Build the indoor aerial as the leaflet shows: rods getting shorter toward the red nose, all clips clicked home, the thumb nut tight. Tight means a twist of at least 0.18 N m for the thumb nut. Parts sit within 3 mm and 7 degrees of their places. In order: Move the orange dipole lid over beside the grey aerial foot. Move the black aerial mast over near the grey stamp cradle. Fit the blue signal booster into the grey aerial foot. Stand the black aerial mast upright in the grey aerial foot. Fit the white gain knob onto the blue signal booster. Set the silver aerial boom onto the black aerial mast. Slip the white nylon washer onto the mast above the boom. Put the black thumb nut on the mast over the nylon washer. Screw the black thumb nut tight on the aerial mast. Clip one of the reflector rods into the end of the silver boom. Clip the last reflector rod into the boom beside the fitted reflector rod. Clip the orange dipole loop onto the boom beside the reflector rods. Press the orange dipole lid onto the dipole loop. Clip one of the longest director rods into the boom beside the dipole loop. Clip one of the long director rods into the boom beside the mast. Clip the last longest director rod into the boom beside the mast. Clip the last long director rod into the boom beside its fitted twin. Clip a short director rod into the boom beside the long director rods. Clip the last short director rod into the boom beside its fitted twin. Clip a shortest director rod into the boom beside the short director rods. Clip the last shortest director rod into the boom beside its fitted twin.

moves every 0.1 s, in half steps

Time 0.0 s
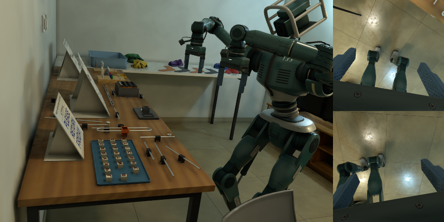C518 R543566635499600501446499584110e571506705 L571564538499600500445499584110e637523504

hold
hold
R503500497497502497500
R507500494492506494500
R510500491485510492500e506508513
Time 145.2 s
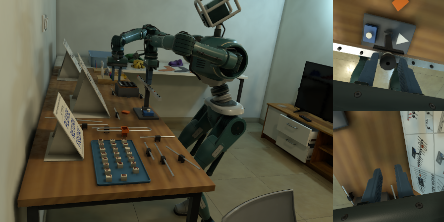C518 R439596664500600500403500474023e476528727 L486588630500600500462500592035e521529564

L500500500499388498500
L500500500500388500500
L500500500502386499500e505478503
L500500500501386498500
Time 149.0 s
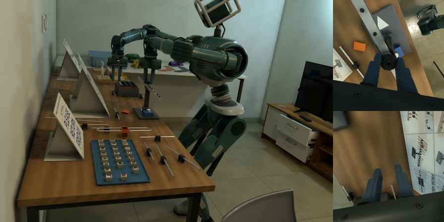C518 R439596664500600500403500474023e476528727 L486588630501600499588499453026e520535564

L498500501501614504500
L498500501501614504500e501508496
L498500501501614504500
L500500500504612505500
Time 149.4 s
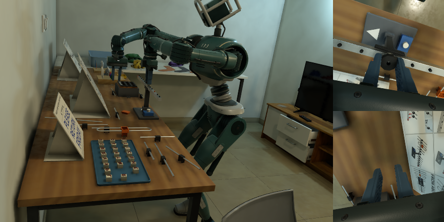C518 R439596664500600500403500474023e476528727 L486588630501600499526498404026e520537564

L500500500503612503500e503508495
L500500500503614503500
L500500500502614501500
L500500500501614502500e501506498
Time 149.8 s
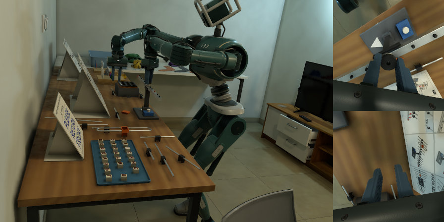C518 R439596664500600500403500474023e476528727 L486588630500600499448500415026e520539563

L500500500501588502500
L498500501501546502500
hold
hold
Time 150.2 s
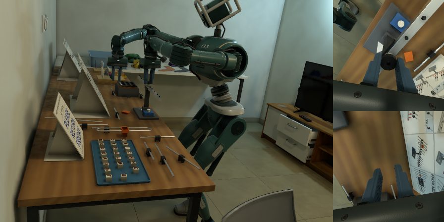C518 R439596664500600500403500474023e476528727 L486588630501600499424500435026e520540564

hold
L499500498501500502510
hold
L500500500
hold
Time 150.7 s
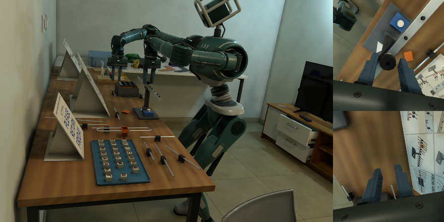C518 R439596664500600500403500474023e476528727 L486588630500600500424500435036e520540563

L500500500500474500500
L500500500502432499500
L500500500501400498500e502490499
L500500500501390498500
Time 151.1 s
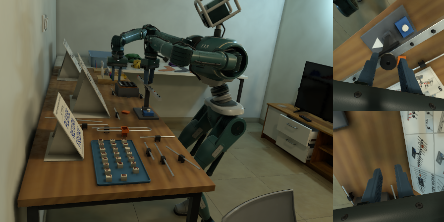C518 R439596664500600500403500474023e476528727 L486588630500600500457500410036e520539563

L500498500499386498500
L500498500499386498500
L500500500499386498500e500490500
L500502500501386498500
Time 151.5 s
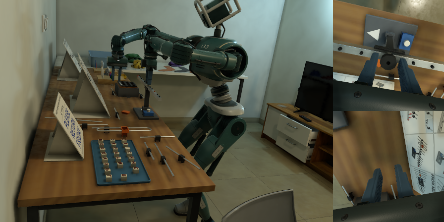C518 R439596664500600500403500474023e476528727 L486588630500600500537500407036e520537563

L500500500501388498500e502488499
L500502500499388498500
L500500500499386498500
L501500502501386498500e502488499
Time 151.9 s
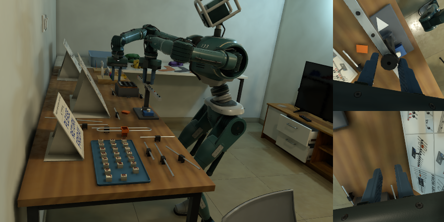C518 R439596664500600500403500474023e476528727 L486588630500600500593500463036e521536563

L500500500501386498500
L500500500499388498500
L500500500499388498500e501490502
L500498500499386498500
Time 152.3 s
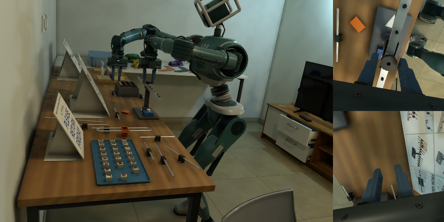C518 R439596664500600500403500474023e476528727 L486588630500600500591500542036e521533563

L500500500501386498500e502484501
L500500500501388498500
L500500500499388498500
L500500500499386498500
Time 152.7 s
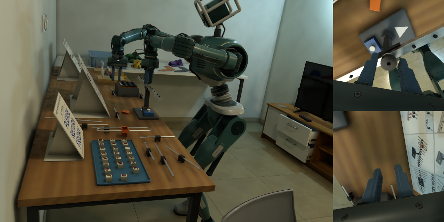C518 R439596664500600500403500474023e476528727 L486588630500600500532500595036e521531564

L500500500500386500500e502486501
L500500500502386499500
L502500499501388498500e503480503
L500500500501388498500
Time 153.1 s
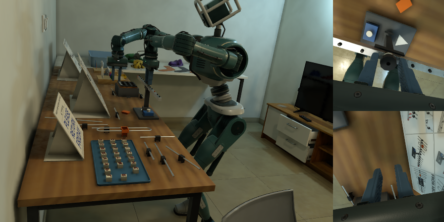C518 R439596664500600500403500474023e476528727 L486588630500600500452500588036e522528564

L500500500499386498500
L501500502499386498500
L500500500499388498500e504480505
L500500500500388500500
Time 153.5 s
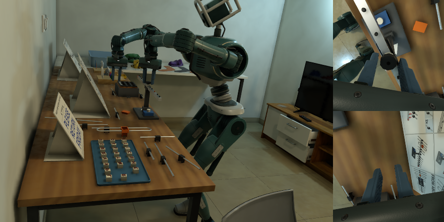C518 R439596664500600500403500474023e476528727 L486588630500600499403500526036e522524565

L500500500502410499500
L500500500502454499500
hold
hold
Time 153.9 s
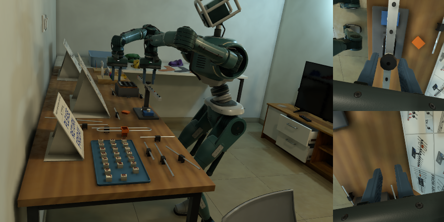C518 R439596664500600500403500474023e476528727 L486588630500600500401500485036e523523565

L500500500500500500464
hold
hold
hold
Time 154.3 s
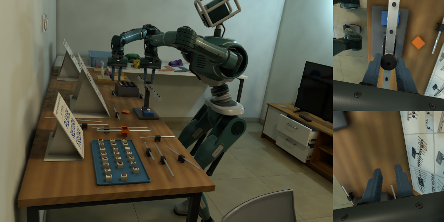C518 R439596664500600500403500474023e476528727 L486588630500600500401500485026e523523565

L500500500500508500500
L500500500500546500500
L500500500498586501500e498508499
L500500500499608502500
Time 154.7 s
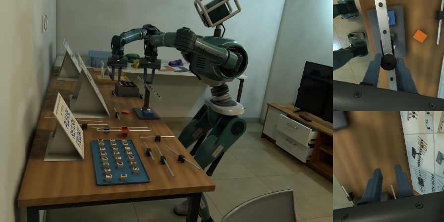C518 R439596664500600500403500474023e476528727 L486588630500600500401500516026e522524565

L500500500499612502500
L500500500501614502500
L498500501501614504500e499512496
L498500501501614504500
